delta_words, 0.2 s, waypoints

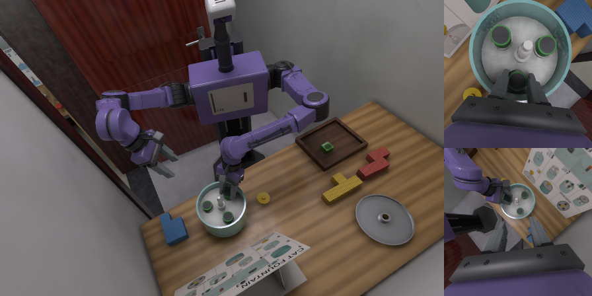R -241 609 412, 43 90 -6, -11 -1 -99, 48. L -100 878 447, -21 91 -37, -86 1 51, 38. Base. Camera 983, -11 79 60, 99 14 0

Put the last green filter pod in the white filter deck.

R right 0 L down 4 close 6
